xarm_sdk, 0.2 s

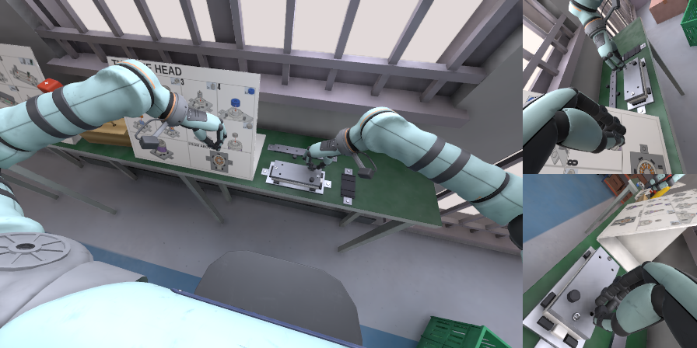R 460 -44 842, 3 -1 -100, 9 100 -1, 7, tips 11 29 104, 21 47 106, 6 50 105. L 401 214 944, 0 0 -100, -50 86 0, 0, tips 13 -35 105, 20 -42 105, 6 -43 106. Base. Head 14 52. Camera 144 19 1323, 47 15 -87, 24 -97 -4
right.set_servo_cartesian([459.7, -44.4, 841.9, -179.5, 2.0, 174.7])
right.set_gripper_position(73)
right.move_thumb(11.3, 28.8, 104.4)
right.move_index(20.6, 47.0, 105.7)
right.move_middle(5.6, 49.7, 105.1)
left.set_servo_cartesian([400.9, 214.3, 943.6, -179.8, 0.1, -149.9])
left.set_gripper_position(0)
left.move_thumb(12.6, -35.5, 104.9)
left.move_index(20.4, -42.1, 105.3)
left.move_middle(5.6, -42.5, 105.6)
base.move(0.0, 0.0, 0.0)
head.move(14.0, 52.0)

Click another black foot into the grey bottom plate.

right.set_servo_cartesian([459.9, -44.5, 841.8, -179.5, 2.0, 174.8])
right.set_gripper_position(0)
right.move_thumb(13.0, 35.5, 102.5)
right.move_index(19.6, 43.0, 104.5)
right.move_middle(5.4, 46.1, 103.6)
left.set_servo_cartesian([400.9, 214.4, 943.6, -179.8, 0.1, -149.9])
left.move_thumb(12.6, -39.7, 103.2)
left.move_index(19.7, -40.0, 104.5)
left.move_middle(5.4, -40.4, 104.1)
